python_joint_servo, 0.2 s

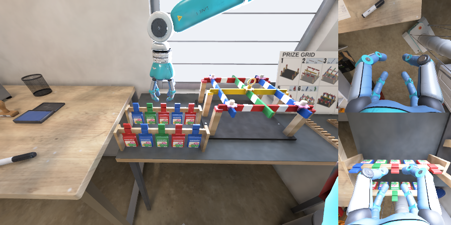R joints 74 48 -89 84 -91 67 38, 503 -238 906, -1 2 -100, -98 -21 0, 43, tips 0 -28 123, 30 0 123, 0 29 123, -29 0 123. L joints 84 78 -78 126 -81 82 -22, 366 283 1082, 0 0 -100, 6 -100 0, 48, tips 0 31 123, 31 0 123, 0 -31 123, -31 0 123. Torso joints 533. Base. Head -32 38. Camera 149 -46 1140, 67 -42 -62, -53 -85 0
right.servo_j([1.294, 0.840, -1.551, 1.463, -1.594, 1.172, 0.666])
right.gripper.move(0.043)
right.move_thumb(0.000, -0.028, 0.123)
right.move_index(0.030, 0.000, 0.123)
right.move_middle(0.000, 0.029, 0.123)
right.move_ring(-0.029, 0.000, 0.123)
left.servo_j([1.468, 1.367, -1.355, 2.200, -1.418, 1.427, -0.380])
left.gripper.move(0.048)
left.move_thumb(0.000, 0.031, 0.123)
left.move_index(0.031, 0.000, 0.123)
left.move_middle(0.000, -0.031, 0.123)
left.move_ring(-0.031, 0.000, 0.123)
torso.move(0.533)
base.move(0.000, 0.000, 0.000)
head.move(-0.557, 0.663)

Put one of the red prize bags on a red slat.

right.servo_j([1.274, 0.828, -1.557, 1.443, -1.605, 1.153, 0.657])
right.gripper.move(0.034)
right.move_thumb(0.000, -0.022, 0.123)
right.move_index(0.026, 0.000, 0.123)
right.move_middle(0.000, 0.024, 0.123)
right.move_ring(-0.024, 0.000, 0.123)
left.move_index(0.031, 0.000, 0.124)
